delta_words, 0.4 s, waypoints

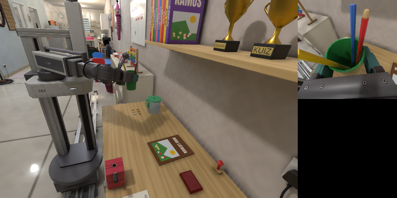R -92 224 741, 50 31 81, 85 0 -52, 66. Base. Camera 576, 2 43 90, 100 -4 0

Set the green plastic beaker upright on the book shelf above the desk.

R left 1 up 108 close 6 B500500500
